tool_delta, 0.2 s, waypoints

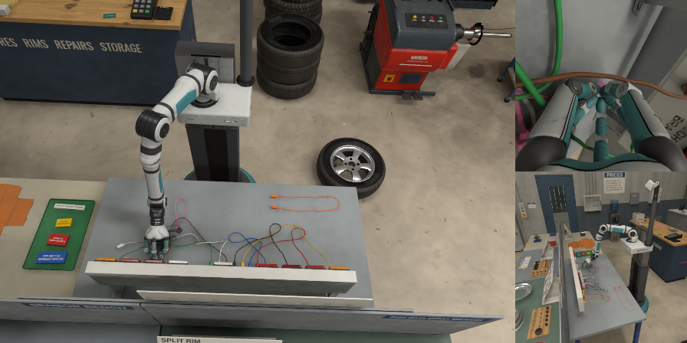R -392 1511 514, -1 59 -81, -60 -65 -47, 9, tips 0 -15 146, 9 -4 144, 6 9 144, -6 9 144, -14 -2 146. Base. Camera 2393, 3 84 54, 100 -4 0

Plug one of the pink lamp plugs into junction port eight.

R507509483500500500491t500504498i497502498m498497498r502497498l508500496 B500500500
